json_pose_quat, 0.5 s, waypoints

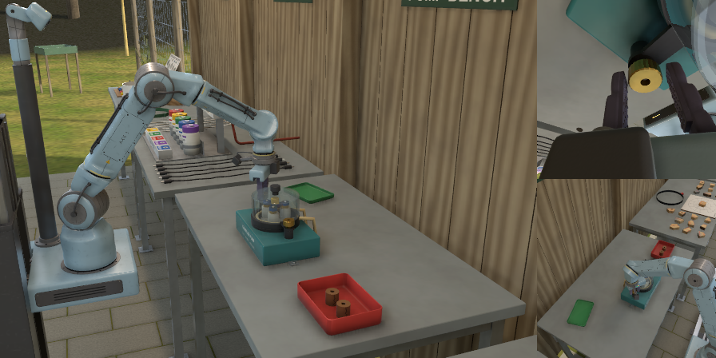R 570 -84 112, 0 0 -100, -56 -83 0, 35. Base. Camera 103 -1548 671, 30 90 -32, 95 -32 -1
{"arm": {"position": [0.570, -0.084, 0.112], "rotation": [0.001, 0.955, -0.296, 0.002], "gripper": 0.035}, "base": [0.000, 0.000, 0.000]}

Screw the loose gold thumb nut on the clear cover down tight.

{"arm": {"position": [0.552, -0.084, 0.113], "rotation": [0.001, 0.968, 0.250, -0.002]}}
